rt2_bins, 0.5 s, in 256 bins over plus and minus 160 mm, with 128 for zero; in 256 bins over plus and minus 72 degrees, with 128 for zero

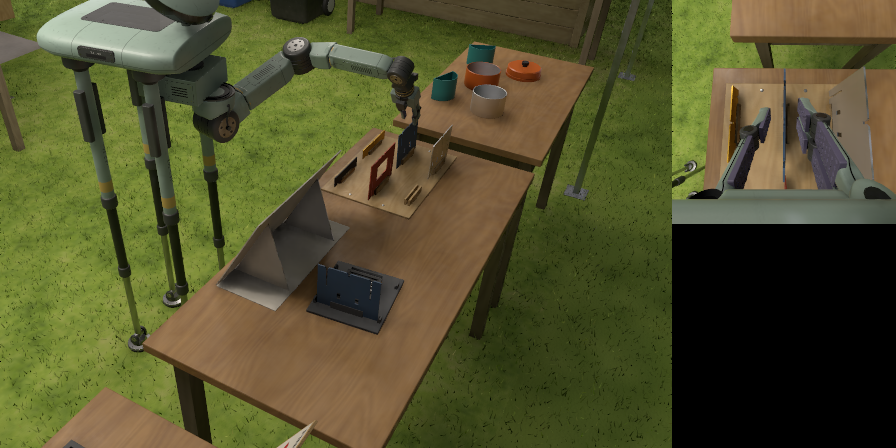R 772 369 169, 9 51 -86, 99 -17 0, 34. Base. Camera 1127 -1595 1183, -24 76 -60, 95 32 3

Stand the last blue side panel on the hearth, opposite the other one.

0 130 126 93 128 128 128 183 128 128 128
